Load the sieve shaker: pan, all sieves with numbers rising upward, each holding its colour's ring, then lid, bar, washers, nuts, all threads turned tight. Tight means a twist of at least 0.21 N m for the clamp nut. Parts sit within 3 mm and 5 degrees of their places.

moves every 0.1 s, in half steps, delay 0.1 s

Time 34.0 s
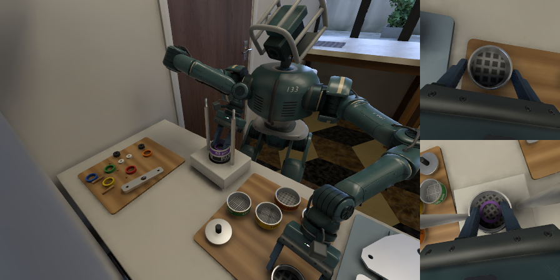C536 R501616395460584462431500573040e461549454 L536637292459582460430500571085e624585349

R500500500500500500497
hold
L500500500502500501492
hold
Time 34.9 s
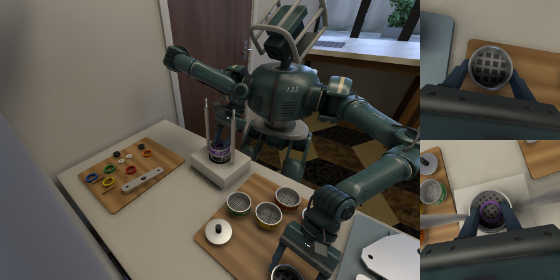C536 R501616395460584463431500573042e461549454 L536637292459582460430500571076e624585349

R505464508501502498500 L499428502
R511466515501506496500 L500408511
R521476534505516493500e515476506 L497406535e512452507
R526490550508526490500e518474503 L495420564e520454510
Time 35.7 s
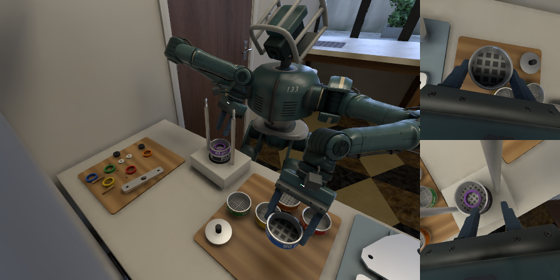C536 R502608410460589478454501589042e462543460 L534611313459582460430500571076e629572351

R433500558505530493500 L492492612
R419500555504522495500 L490492612
R406502546501514498500 L489492614500502500500
R402504533500506500500 L489492614e479474505
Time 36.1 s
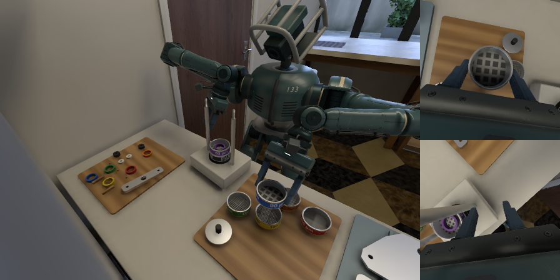C536 R487608423461591488472500596049e453550477 L533609337459582460430500571076e630568352

R398506515 L492494612e470470506
R394510496500500504500 L489494614e462470505
R395514477500500506500 L490492612502502501500e452468509
R398516464500500506500 L490492612e444466513
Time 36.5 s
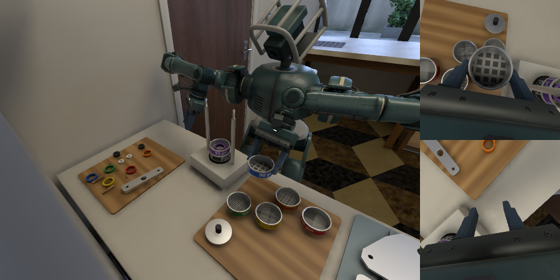C536 R465610425460591489474500597049e447563494 L531607361459581460430500572076e624562354

R401516456500500506500 L490492612e435462518
R402518454498500506500 L485492612
R404518455497500507500e497504484 L472494607
R402518454e498500478 L454496600
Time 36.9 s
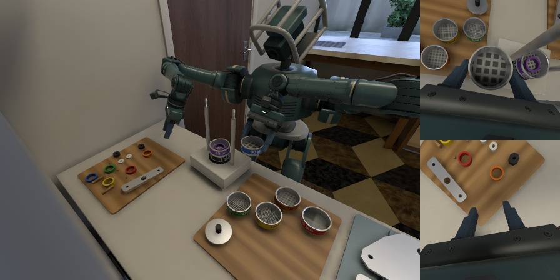C536 R444613416458590489475500597049e446568495 L528605385458581460431500572076e610554358

R401516452497500507500e497500469 L435500582
R402516454497500507500e496502464 L423502563
R402516454e498502461 L419502523
R403516452500498506500e498502454 L421502489
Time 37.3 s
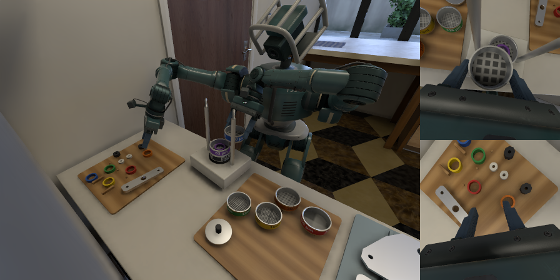C536 R423617406455588488476500597049e445568489 L514605401459582460431500572076e588549367

R403518452499500508500e499504451 L438502472502502501500
R403516452497500507500e502504445 L459502472
R402516454497500507500 L479502481
R403516452
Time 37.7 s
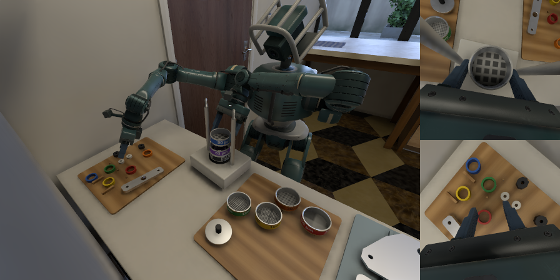C536 R402621397452587488476500597049e445569479 L502606397459582461431500573076e581552369

R404516453499498508500
R406516454
R417518458498500506500
R432522464498500506500
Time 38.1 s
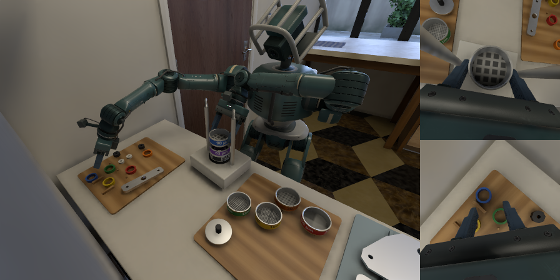C536 R382625388449585488476500597049e447574462 L502606396458582461431500573076e581552369

R456526475
R478530485
R492522493
hold
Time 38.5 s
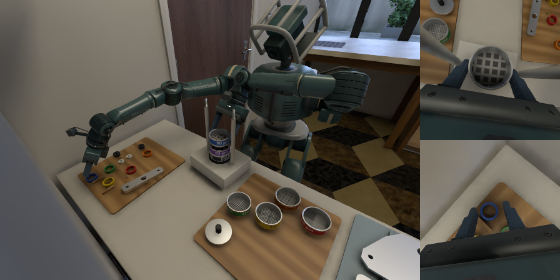C536 R374631384448585487477500597049e452582448 L502606396458582461431500573076e581552369

hold
R501500498499500502500
hold
hold
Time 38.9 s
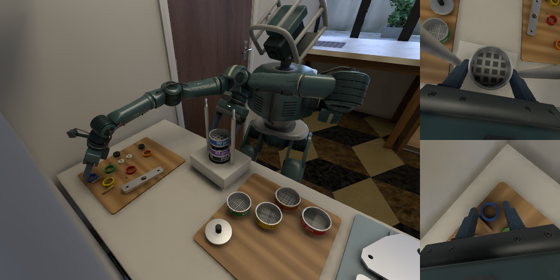C536 R374631383447584487476500597049e452582448 L502606396458582461431500573076e581552369

R499504497500502500500 L500508500
R500508494500506500500 L500518500
R501520492500506500500 L500522500
R500526496500506500500 L501518498
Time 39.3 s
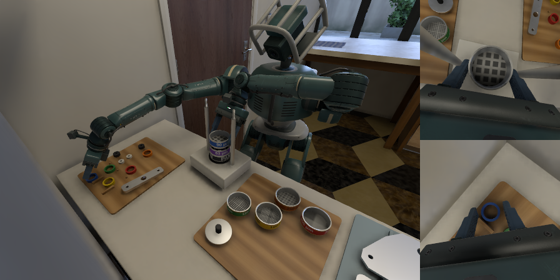C536 R374633382447584488479501598049e453583446 L502609396458582461431500573076e581553369

R501528498 L500514500
R501522498 L500510500
R500512500 L499506502
hold
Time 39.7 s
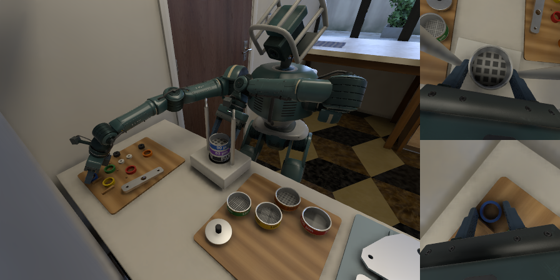C536 R374638382447584489481500598049e455587443 L502611396458582461431500573076e580554369

hold
R500500500500500500485 L500504500502500501510
L500504500502500501506
hold
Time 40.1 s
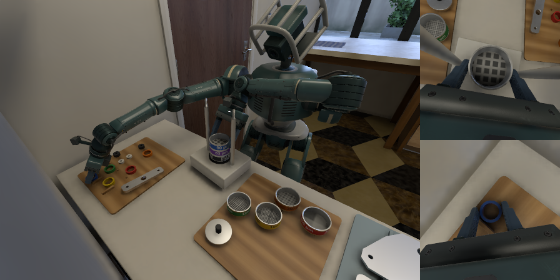C536 R374638382447584489481500598042e454587443 L502611396458582461431500573082e580554369

hold
hold
hold
R500482500 L506486507
R504466501 L514474514
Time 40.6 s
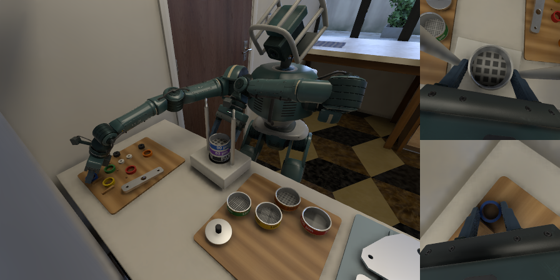C536 R374638382447584489481500598041e454587443 L502611396458582461431499573082e580554368

R518460509500498500500 L529474520
R532464516501496498500 L541480522
R547468522501496496500 L547484516
R566474529501494496500 L552492494
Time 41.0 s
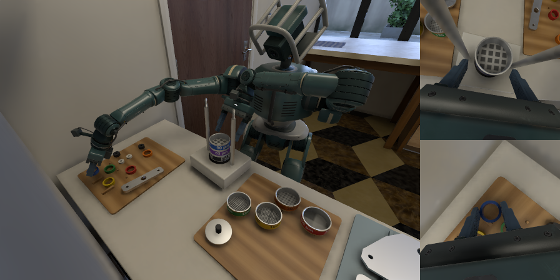C536 R379630384447584488479500598041e450580451 L509606400458582461431499573082e583551369

R581476535501492496500 L556498472
R591476541502492494500e486464587 L560498448
R597472543503492493500 L564498428499498497505e592510460
R598472546503492493500 L553500411e595518463
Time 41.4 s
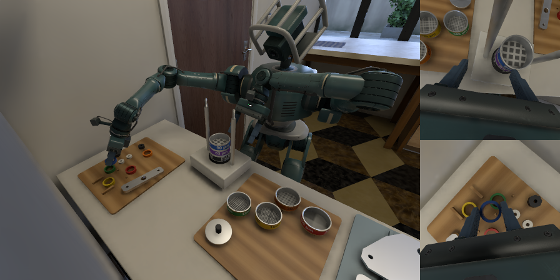C536 R396624393449585486474500596041e446571470 L521605392458582461431499573082e595551363

R600472546502490494500 L532502403500500500500e589528467
R598472546502490494500 L510512401500510500500e575540471
R599470544502490494500 L490524402498518499500
R599472544503490493500 L477536414498526499500
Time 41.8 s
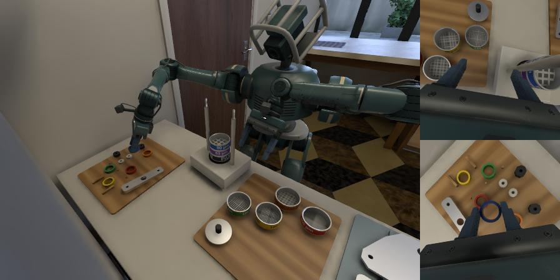C536 R418617403453587484467500594041e445568486 L527607372456582463435500576087e614557356

R598472546503490493500 L468544426500534500500
R598470546502492494500 L464548431500536500500
R600470546504492495500 L463548433497536501500
R600470546505490493500 L467548440497532501500
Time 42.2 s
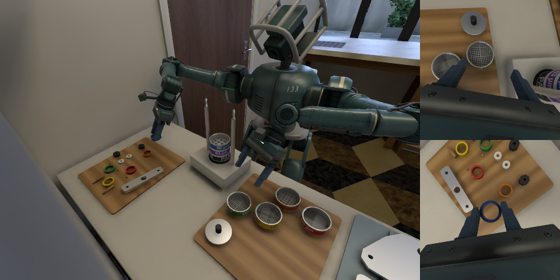C536 R439611413457588481460500592041e446569496 L520617356449582475455500589087e620569351

R601470545503490493500e507488520 L472550449500528500500
R599470544502492494500e508480512 L480546469500518500500e493526495
R600472542504492495500e509474504 L490538488499508502500e495516496
R606476531502492494500 L496522499499504502500
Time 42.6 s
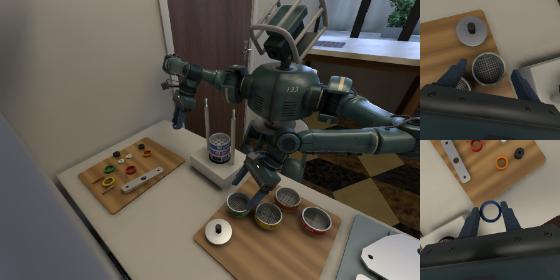C536 R460604423461590480454500589041e447567500 L515627346445582484471500596087e619577350

R609480518502492494500
R610486499
R611494482e529418417
R608498462500494500500e541416402
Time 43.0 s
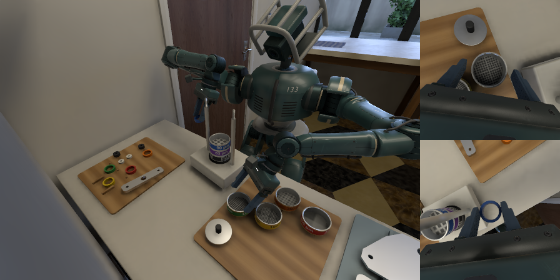C536 R483601425464591479451500587041e450557494 L515629346445582484472500596087e619579349

R602500446499488504500e552422396
R587502428496480505500
R570500415493476506500
R532502409491476507500
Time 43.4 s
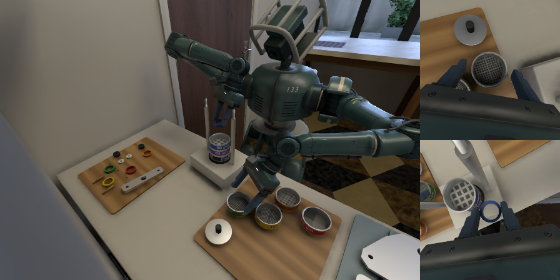C536 R503601413462589474442499581041e460540472 L515629346445582484472500596087e619579349

R495504412490480509500
R475504431490486509500
R475502452493490506500
R484500475497494503500
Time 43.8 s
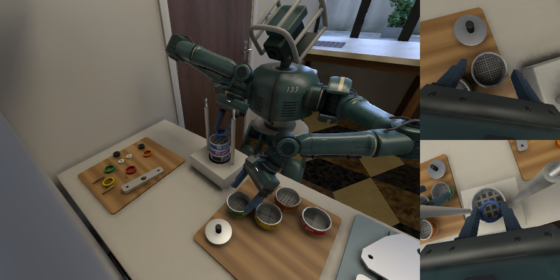C536 R502602398461584464432500573041e464541461 L515629346445582484472500596087e619578349

hold
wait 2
R501500498
hold
R501510498e503496497 L500508500
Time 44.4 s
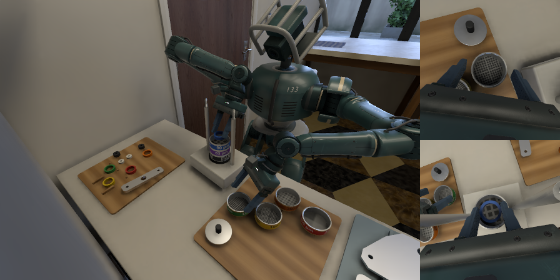C536 R501602395461584462431500572041e463542461 L515629346445582484472500596087e619578349

R500520500 L501516503
R500526500 L501526503
R500528500 L499532502
R501524498 L499530502
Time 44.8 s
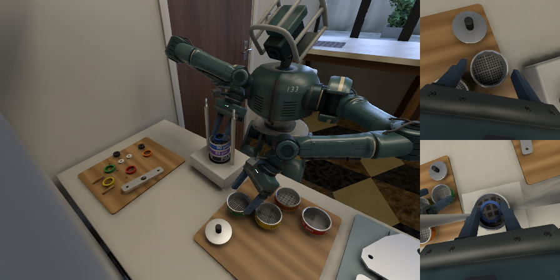C536 R501606395461584462431500572041e463542460 L515632347445582484472500596087e619580349

R502520501 L500524500
R500512500 L500512500
R500504500 L500504500
hold
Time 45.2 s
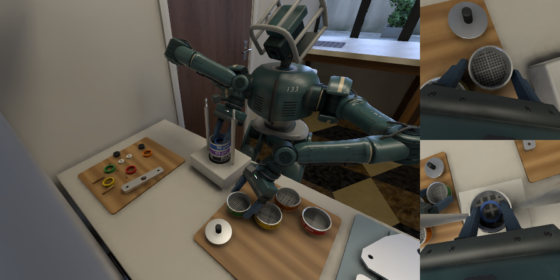C536 R501610395461584462431500572041e463544458 L515637347445582484472500596087e619582349

R500500500500500500510 L500500500500500500482
hold
hold
R500500500500500500497
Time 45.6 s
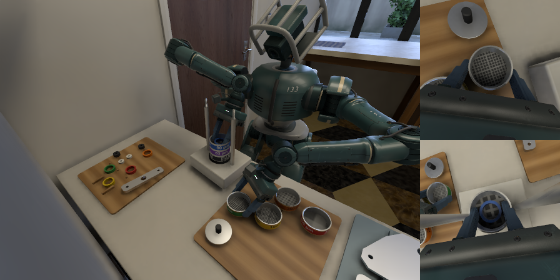C536 R501610395461584462431500572046e463544458 L515637347445582484472500596076e619582349

hold
L500500500500500500493
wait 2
R500484500 L500482500
R499470502 L501462503500498500500
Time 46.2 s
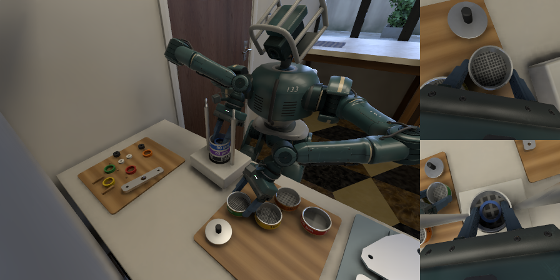C536 R501610395461584462431500572043e463544458 L515637347445582484472500596076e619582349

R505464508501504498500 L507432511500492500500
R514468520503510497500 L514412525500486500500
R524478539505518493500 L524410545500476500500e507440511
R526488557508526490500e515478512 L532420561500468500500e501434515
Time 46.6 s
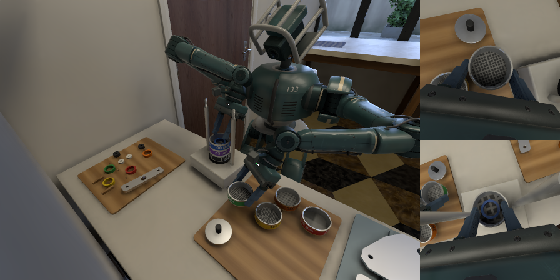C536 R502603397460585465434500575043e464541460 L516624349446582481467500594076e620576350

R502496563509534488500e503486525 L536424569500462500500
R474498563506536489506 L538426570500462500500
R453502563505536491500 L534434575501462498500
R440500563505536493500 L528446579503462499500
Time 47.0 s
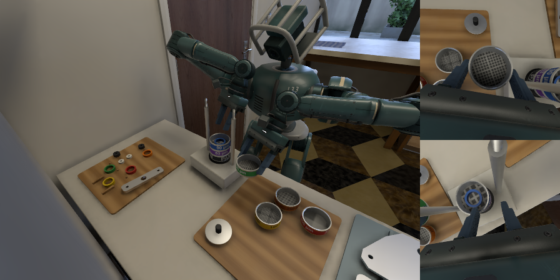C536 R503601410460589478452501588045e464539466 L524607363452581467443500582076e620562353

R424500559504528495500 L518464588502462501504
R410502551501518496500 L506482596500464500500e422436543
R399504541501508498500 L485494601501474498500e406444552
R394506526 L463500599e401462552
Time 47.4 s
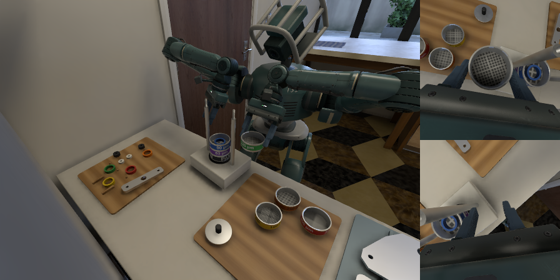C536 R487601422461591488472501596049e454547483 L528598382463582455423500563076e608549361

R393514505501494503500 L440502586500506500500e410482547
R394520486501488503500 L422502565500518500500e422498537
R395526471499486502500 L415504526502522501500e446514518
R396528463499486502500 L419504489502520501500
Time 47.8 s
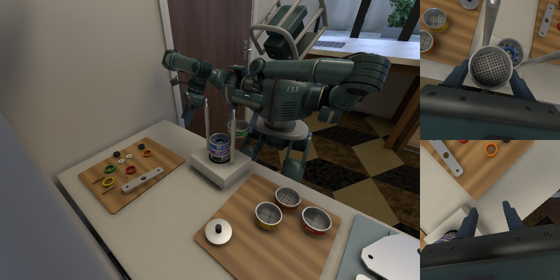C536 R464604425462592487469500595049e448562497 L516599400464582456423500564076e588544371

R399530457499484502500 L438504472500514500500
R400530458499484504500 L459502474499508502500
R400528460499484504500e497510492 L480500484499504502500
R399528457499484504500e497502486
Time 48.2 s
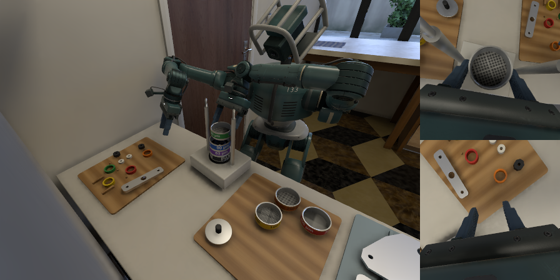C536 R442610416464592483459501591049e446569499 L503600397459582460430500572076e582548371

R399528457499484504500
R398528459499484504500
R399528457499484502500
R399528457499484502500
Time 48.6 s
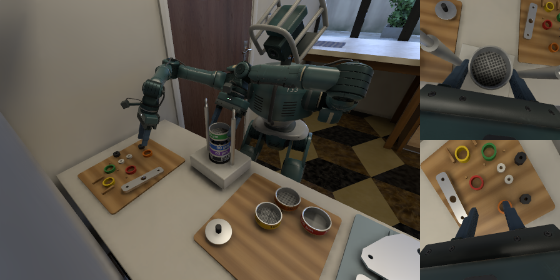C536 R420617408465591479449500586049e445570495 L502599396459582460431500572076e583548371

R400528458499484504500
R402528459499484504500
R408530461499484504500
R421534466499486504500
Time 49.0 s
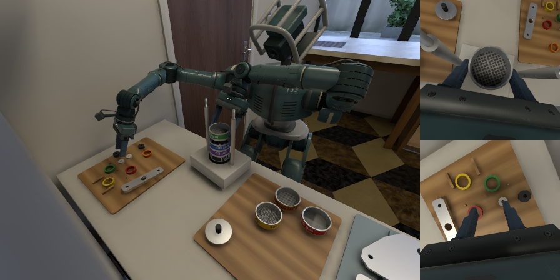C536 R399623400468591475440500580049e444572484 L502599396459582460431500572076e583548371

R451536477
R480534486
R495520492
R499506497499498502500
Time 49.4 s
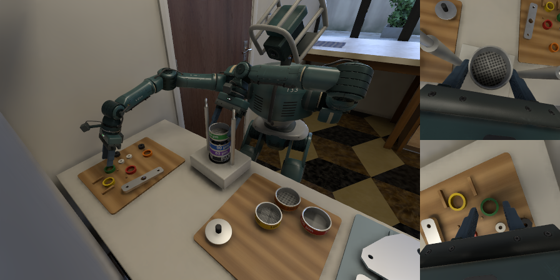C536 R388631395468591473435500576049e444576475 L502599396459582460431500572076e583548371

hold
hold
R500506496 L498510499
R500514496 L498518499
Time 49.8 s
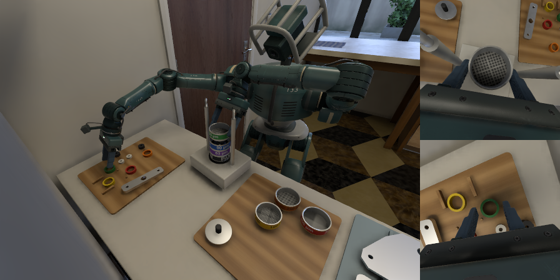C536 R388632395468591472434500576049e444576475 L502599396459582460431500572076e583548371

R500522496 L499520502
R500526496 L499518502
R501524496 L500514500
R501516498 L500512500
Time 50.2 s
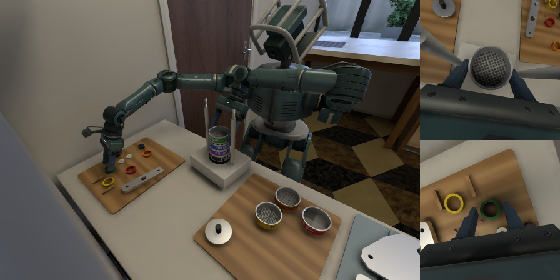C536 R388636394468591472434500576049e444578473 L502603396459582460431500572076e582550371

R500508500
hold
hold
R500500500500500500486 L500504500500500500510
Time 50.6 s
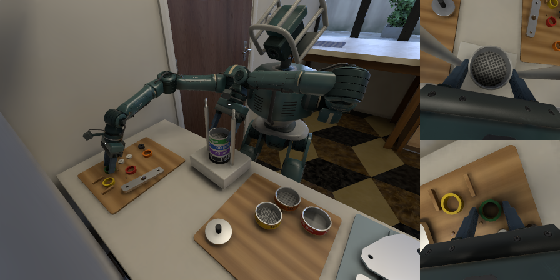C536 R388638394468591472434500576049e444579473 L502605396459582460431500572076e581550370

L500504500500500500506
hold
hold
hold
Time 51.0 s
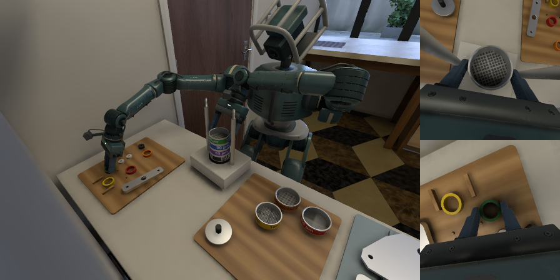C536 R388638394468591472434500576041e444579473 L502605396459582460431500572082e581550370

R500500500500500500494
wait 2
R500484500e504484501 L508486507
R504468501e502482505 L518474513
R523454507e500478522 L538470523
